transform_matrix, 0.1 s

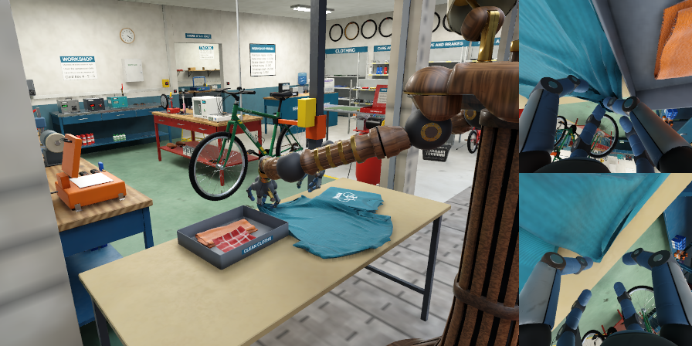R 983 -240 87, 44 18 -88, 89 -4 44, 64, tips 0 -45 179, 55 0 179, 0 39 189, -55 0 178. L 934 158 103, 42 -25 -87, -33 85 -41, 0, tips 0 8 179, 55 0 179, 0 -12 179, -54 0 179. Base. Camera -354 1295 789, 72 -63 -29, -66 -75 -3
right matrix: -0.045 0.895 0.445 0.983 0.982 -0.042 0.184 -0.240 0.183 0.445 -0.877 0.087; gripper: 0.064; thumb: 0.000 -0.045 0.179; index: 0.055 0.000 0.179; middle: 0.000 0.039 0.189; ring: -0.055 0.000 0.178
left matrix: -0.844 -0.331 0.422 0.934 -0.461 0.851 -0.254 0.158 -0.275 -0.408 -0.870 0.103; gripper: 0.000; thumb: 0.000 0.008 0.179; index: 0.055 0.000 0.179; middle: 0.000 -0.012 0.179; ring: -0.054 0.000 0.179
base: 0.000 0.000 0.000

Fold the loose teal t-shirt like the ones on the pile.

right matrix: -0.040 0.902 0.431 0.980 0.982 -0.044 0.184 -0.240 0.185 0.430 -0.883 0.104; gripper: 0.071; middle: 0.000 0.047 0.189
left matrix: -0.844 -0.331 0.422 0.934 -0.460 0.851 -0.253 0.158 -0.275 -0.408 -0.870 0.103; thumb: 0.000 -0.021 0.157; index: 0.055 0.000 0.180; middle: 0.000 0.029 0.145; ring: -0.055 0.000 0.180
